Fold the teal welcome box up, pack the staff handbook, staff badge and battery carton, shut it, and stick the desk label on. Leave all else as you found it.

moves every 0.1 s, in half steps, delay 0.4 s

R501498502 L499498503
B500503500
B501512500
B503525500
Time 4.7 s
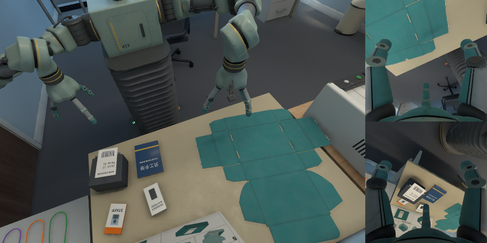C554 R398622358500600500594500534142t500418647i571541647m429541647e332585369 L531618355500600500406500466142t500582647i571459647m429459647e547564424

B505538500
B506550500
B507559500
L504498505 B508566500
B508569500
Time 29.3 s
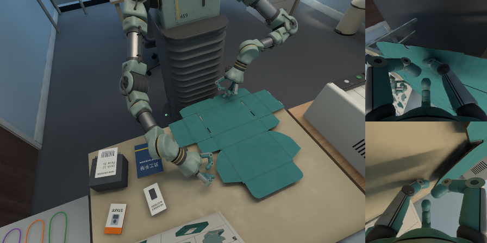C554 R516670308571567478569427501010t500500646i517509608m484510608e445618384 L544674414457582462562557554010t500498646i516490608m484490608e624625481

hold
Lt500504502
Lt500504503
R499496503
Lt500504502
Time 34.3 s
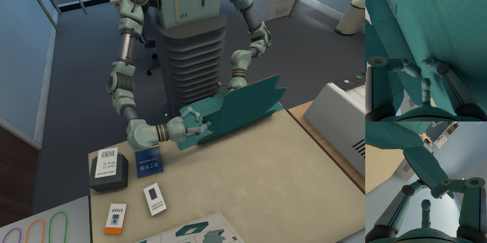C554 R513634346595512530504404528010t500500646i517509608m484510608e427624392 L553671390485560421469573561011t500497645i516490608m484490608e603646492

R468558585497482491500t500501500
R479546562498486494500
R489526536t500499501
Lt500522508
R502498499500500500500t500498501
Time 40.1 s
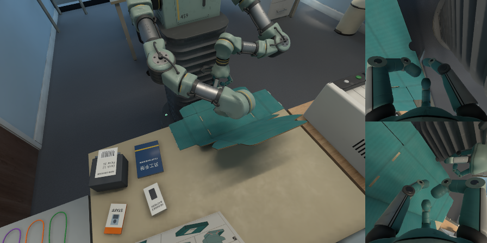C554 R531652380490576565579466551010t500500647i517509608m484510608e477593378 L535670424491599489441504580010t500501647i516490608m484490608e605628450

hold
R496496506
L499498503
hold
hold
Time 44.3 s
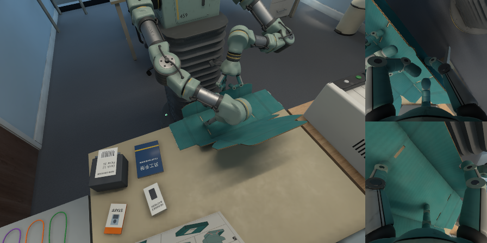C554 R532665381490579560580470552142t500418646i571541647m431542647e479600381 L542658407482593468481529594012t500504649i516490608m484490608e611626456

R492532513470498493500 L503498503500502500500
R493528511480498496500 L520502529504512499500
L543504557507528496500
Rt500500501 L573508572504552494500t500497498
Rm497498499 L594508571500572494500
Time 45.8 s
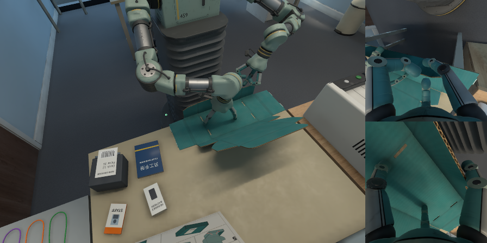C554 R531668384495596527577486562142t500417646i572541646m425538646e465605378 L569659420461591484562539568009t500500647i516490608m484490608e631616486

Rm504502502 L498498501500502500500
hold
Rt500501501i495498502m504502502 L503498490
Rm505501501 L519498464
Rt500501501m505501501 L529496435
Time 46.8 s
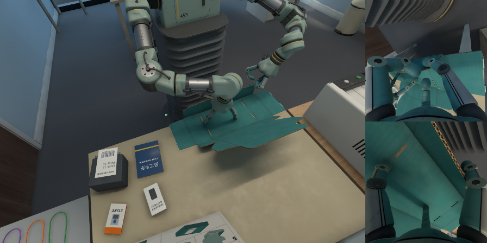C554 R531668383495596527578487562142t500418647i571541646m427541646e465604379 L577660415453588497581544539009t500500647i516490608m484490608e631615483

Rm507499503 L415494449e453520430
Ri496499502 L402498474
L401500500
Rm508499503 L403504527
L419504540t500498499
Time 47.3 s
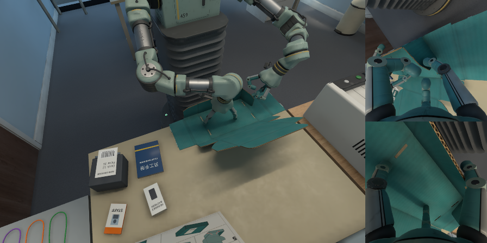C554 R531668383495596527578487561142t500418647i571541647m427542646e465604379 L572659398453588497581544539010t500501647i516490608m484490608e625616466

L444502534
Rm508498503 L481500513
Rm509498503 L519496483
Rt500501500 L545484466
L559460461
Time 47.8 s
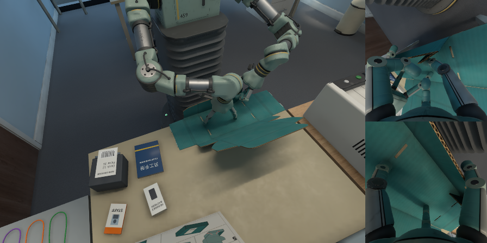C554 R531668383495596528578486561142t500418647i571541647m428542646e465604379 L554660400453588497581544539009t500500647i516490608m484490608e618620460

Ri494498502 L566438475487504500500e528466507
Rm509497503 L573424498456514500500
L586430511422522495500t500501500
R493518504506498498500 L599456504402524479500
Rm509496503 L607484485399518463500e510560640
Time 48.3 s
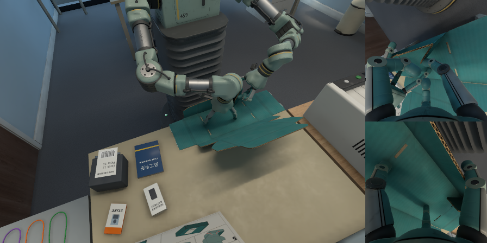C554 R531668383495596528578486561142t500418646i572541647m428542646e465604379 L559657397453588497581544539010t500499646i516490608m484490608e619618459

Rt500501501 L607508455408510453500e482570610
R492518503i497500501m509496503 L604522433422504453500e466572573
Rm508496503 L602530416442500461500e460560533
L598540409461498471500
Ri497500501m507495503 L591554408
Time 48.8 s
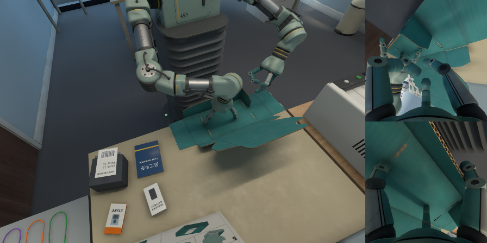C554 R531668384495596527578486562142t500417646i570540647m429542646e465605379 L577647395459581458588547504009t500500646i516490608m484490608e626620478

L577564417
Ri498500501 L551564434497498497500
Rm506494503 L524558454
Rt500502501 L500552468
Ri497500501 L483542474
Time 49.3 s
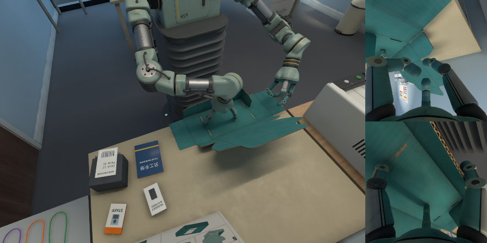C554 R531668384495596527577486562142t500417647i570540647m430542647e465605378 L597654378475570433596525491009t500500646i516490608m484490608e620631486

Rm505494502 L465528478
L458508489e474520486
Rt500503500 L459480516
Rm505494503 L460458539
Rt500503501 L454446552
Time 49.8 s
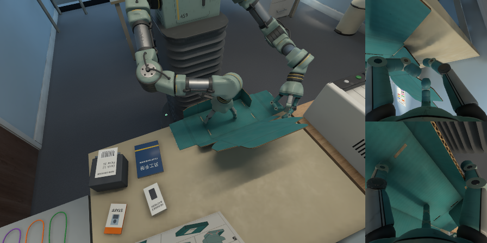C554 R531668384495596527577486562142t500417647i571541646m430542647e465605378 L601665370476569432596525491009t500500646i516490608m484490608e616634479

Rm505493503 L442446547
Rt500504502 L426452532t500499500
L415462516
L406472498t500498499e467520467
Rm504493503 L407486481t500498499
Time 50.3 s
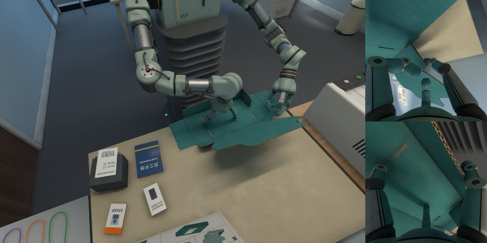C554 R531668384495596527577486562142t500417646i571541646m430542647e465605378 L593660374476569432597524491010t500501647i516490608m484490608e614636481

L412500465t500498499
Rt500505502 L433506464t500498499
Ri496499502 L475498488
L513480513t500498499
L537456528
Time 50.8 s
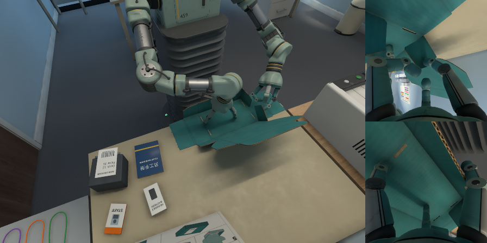C554 R531668384495596527577486562142t500417646i571541646m430541647e465605378 L577654376476569432597525491010t500501647i516490608m484490608e611638479

Rt500505502 L541442539503498508500t500499500e548466524
L539442565511494526500
L541456594519486544500t500501500
Ri496498502m504493502 L548476617528480556500
Rt500506503 L557492624531474561500e562452631
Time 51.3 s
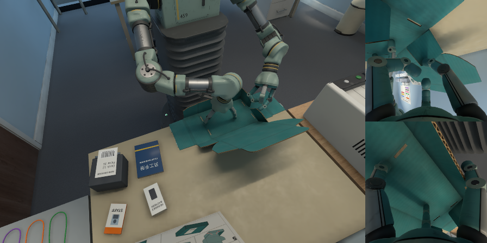C554 R531668384495596527577486562142t500417646i571542646m429541647e465605378 L574653375476569432597525491010t500499646i516490608m484490608e610638476

Rm503492502 L567506621533470560500e551450637
Ri495498502 L574520616533466560500e539450639
L574530612535464558500e529448636
Ri495498501 L568542612534464556500
Ri496498501m503493502 L553554613533464554500
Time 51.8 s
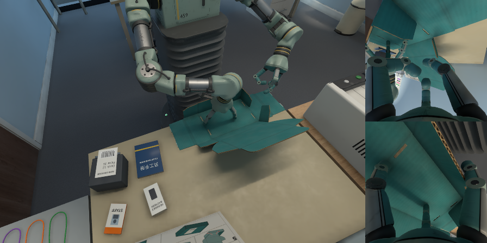C554 R531668384495596527577486562142t500417646i572542647m429541647e465605378 L583645392464569437587549504009t500500646i516490608m484490608e622630491

L538570610532464550500
Rt500506502 L524588600528466545500
Ri498500501 L513604580524474538500e456524570
L502620548512484530500e440562535
Ri499500501 L494616513503492520500
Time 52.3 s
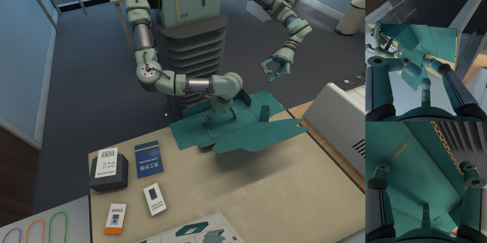C554 R531668384495596527577486562142t500417647i569540647m429541647e465604378 L597653417450565443554575539009t500500646i516490608m484490608e628620518

L487586479
L487546456
L488518445
L491504448
L492500465
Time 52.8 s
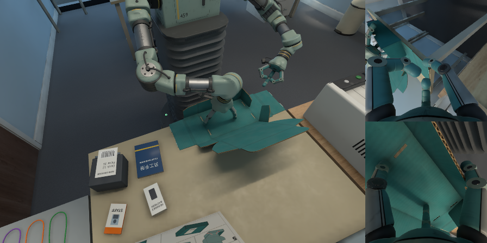C554 R531668384495596527577486562142t500417647i571541646m429541647e465604379 L599673429444559442529580553009t500500646i516490608m484490608e619625531

Rt500505502
L496498495
Rt500505501
hold
Ri496498502
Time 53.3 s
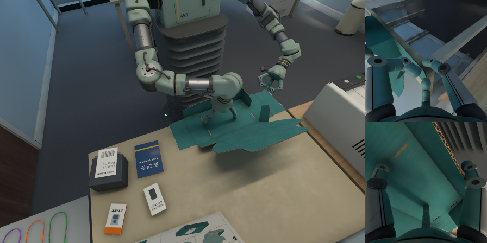C554 R531668384495596527577486562142t500417647i572541646m429541647e465604378 L597677420443558442528580553009t500500646i516490608m484490608e616632523

hold
Rt500506502
Rm502493502 L497498499
hold
Rt500507503 L497498497
Ri495498502
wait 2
Rt500507503 L497476499
L497452499496502501500
L499432496489506504500
L499426496481510506500
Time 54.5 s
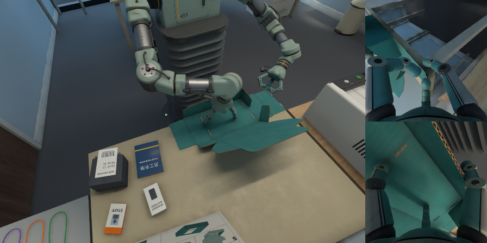C554 R531668384495596527577486562142t500417646i571541647m429541647e465605378 L596677420443559442528580553009t500500646i516490608m484490608e616633522

L499432492472512510500
L499436490467514514500t500499500
Ri497498501 L494430481469518515500
L486422471473524513500
L476418455478530510500
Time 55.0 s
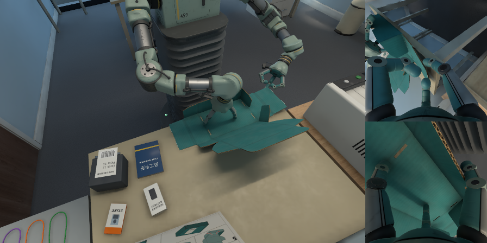C554 R531668384495596527577486563142t500417647i571541647m429541647e465604378 L596669419441555441528582549010t500500647i516490608m484490608e619630523

L469428441483536506500
Ri498499501 L463452428486542503500t500498499
L460476421491546499500t500498499
Ri498500501 L457498424499544490500t500498499
Ri498500501 L460510431506538481500
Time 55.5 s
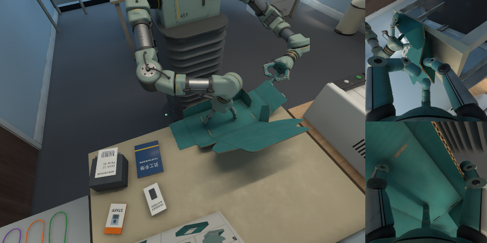C554 R531668384495596527577486562142t500417647i570540647m429541647e465604379 L595655415430538440526592529010t500501647i516490608m484490608e619631518

L468510450514526468500
Ri498499501m502492501 L479506469517516458500
L486502484519508451500
L489504491519504449500
L485512493519500449500t500501501
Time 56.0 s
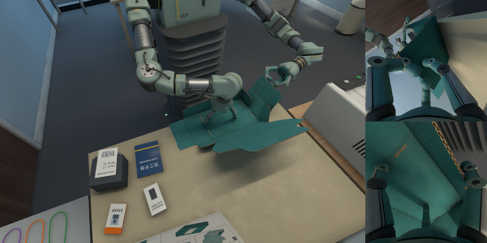C554 R531668384495596527577486562142t500417647i571541646m429541647e465604378 L587650402416537461534593515010t500499646i516490608m484490608e622630494

Ri497499502m502492502 L480522490519500451500
Rt500507502 L471530489518500454500e495492453
Ri497499502m502492503 L461534486516500459500
L452522483515500457500
Ri495498502 L447506480516500454500i501500500
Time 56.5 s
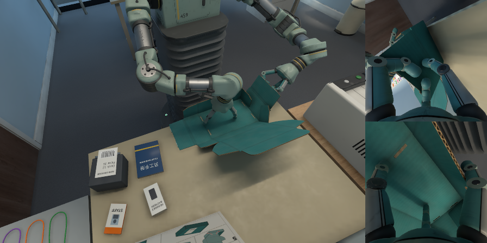C554 R531668384495596527577486563142t500417647i571541646m429541646e465604378 L584653398429565473561576522010t500499646i516490608m484490608e626623483

L451492481519500449500
Ri495497502 L459490484519500449500
L468492488520500449500m500500501
Ri496497502 L476496491519500451500
Rt500507503 L483504493513500464500
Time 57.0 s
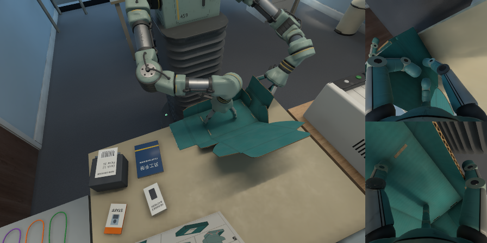C554 R531668384495596527577486563142t500417646i573542646m429541647e465605378 L579659396449584481578555529010t500500647i516490608m483490608e624621473

L488518496507500478500i499500501
L493530498i499499501
Rt500508503m502493502 L494536500
hold
L492524501i500498502
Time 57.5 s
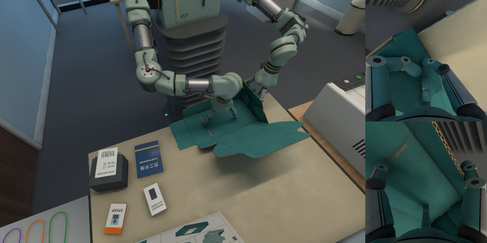C554 R531668384495596527577486563142t500417646i571541647m429541647e465605378 L574658394479597492591522534009t500500647i517491608m484491608e621613456

Li500497503m499498502
Rm503494502 Lm499497502
Rm503494501 Li500496504m499497503
hold
Ri495499501 Lm500496503
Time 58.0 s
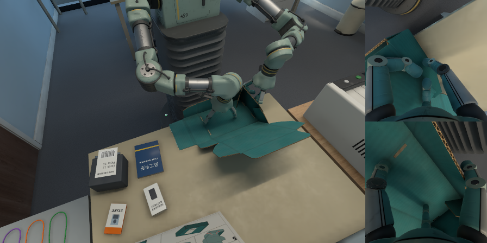C554 R531668384496596527577486563142t500417646i571541647m429540647e465605378 L574661394485599493592517534008t500500647i516492606m484492607e620614455

Rm503495502 Li501495504
Rt500509503 Lm500496503
hold
Ri497500501 Li501495503
Ri498500502m502495502 Lm499496503
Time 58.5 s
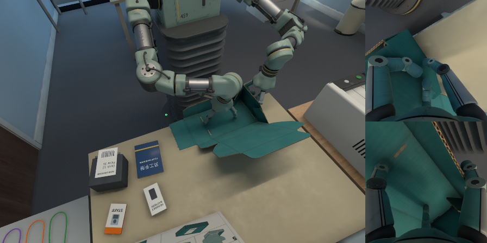C554 R531668384495596527577486562142t500417646i571540647m429540646e465605378 L574661394485599493592517534008t500500647i516492607m484492607e620614455

L485508501
Ri497500501 L488496502
L489482504i502495503e497492491
L491468503505500496500e501480485
Rt500510503 L492458503504498492500
Ri497500502 L492462501507498483500m500497500
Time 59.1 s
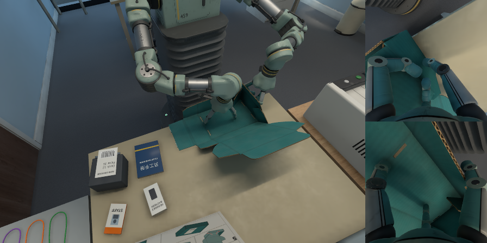C554 R531668383496596527577486562142t500417646i572541646m429540647e464605378 L574662393485599493592517535008t500500647i515491608m484491608e620614455

Rm501495501 L492472501511500475500
L489484498513500470500m500500499
L488492496514500468500i500499500
Rt500510504i495498502 L484496495514500466500m500501499
L484498495514500466500i500500499m500501499
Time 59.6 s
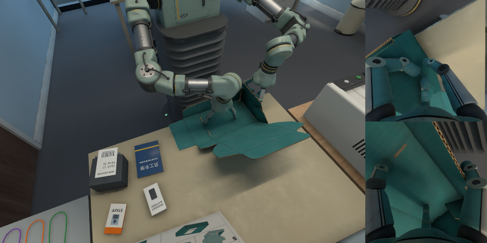C554 R531668383496596527577486562142t500417646i571541646m429541647e464605378 L574657394487599495593514535011t500500647i517488610m483488610e621610453

Ri494498502 L486500496511500475500i500500499m500501499
Ri495498502 Lm500501499
Rm501496501 Li499499500
Li499499500
Lm501500501
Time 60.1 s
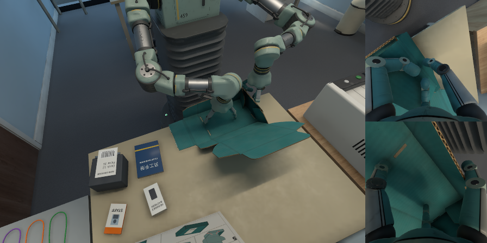C554 R531668383495596527577486562142t500417646i572542646m429541647e465604378 L573655394510599503593490535011t500500647i517489609m483489609e616601441

Rt500510503
L496506499
L496512499i499499500
L496520499
L496526499i498499501
L496530501499498504500
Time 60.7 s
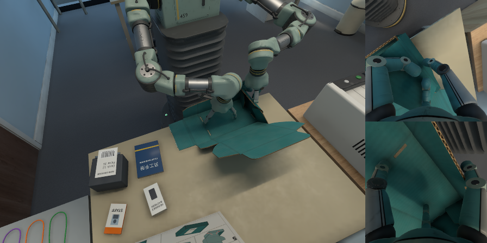C554 R531668383495596527577486562142t500417647i571541647m429541647e465604378 L572654394516599505592483535010t500500647i517491608m484491608e614599438

L499526503498498511500i499498501
L501524504494498519500e511550538
L506522504491500524500i500498502
L506524504490500527500m499500500
Ri496498501 L506526504490500527500
